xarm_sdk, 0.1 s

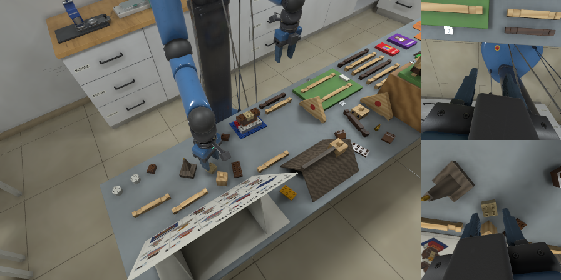R 449 -261 58, 0 1 -100, -50 87 1, 43. L 165 213 151, 0 0 -100, 0 -100 0, 50. Base. Camera 864 -355 750, -58 15 -80, 39 92 -11
right.set_servo_cartesian([448.6, -260.6, 58.4, 179.7, 0.1, -150.0])
right.set_gripper_position(393)
left.set_servo_cartesian([165.5, 212.9, 150.8, 179.9, 0.1, 0.1])
left.set_gripper_position(448)
base.move(0.0, 0.0, 0.0)

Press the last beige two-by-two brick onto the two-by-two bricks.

right.set_servo_cartesian([450.1, -263.1, 46.8, 179.9, -0.1, -150.2])
left.set_servo_cartesian([165.4, 213.0, 150.8, 179.9, 0.1, 0.1])
base.move(0.0, 0.1, 0.0)
